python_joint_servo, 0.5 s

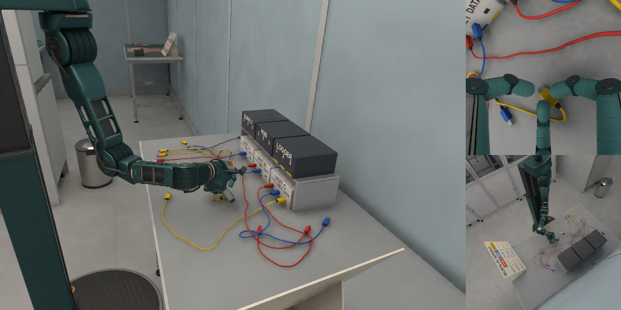R joints 59 14 87 75 -83 103, 457 -253 28, 56 22 -80, -74 -29 -60, 21, tips 0 -21 135, 16 9 134, -15 9 134. Torso joints 663. Base. Camera -25 -1034 596, 48 77 -42, 85 -52 3
arm.servo_j([1.030, 0.236, 1.525, 1.317, -1.451, 1.796])
arm.gripper.move(0.021)
arm.move_thumb(0.000, -0.021, 0.135)
arm.move_index(0.016, 0.009, 0.134)
arm.move_middle(-0.015, 0.009, 0.134)
torso.move(0.663)
base.move(0.000, 0.000, 0.000)

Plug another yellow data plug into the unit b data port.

arm.servo_j([1.031, 0.225, 1.510, 1.321, -1.447, 1.769])
arm.gripper.move(0.029)
arm.move_thumb(0.000, -0.022, 0.137)
arm.move_index(0.020, 0.011, 0.137)
arm.move_middle(-0.020, 0.011, 0.137)
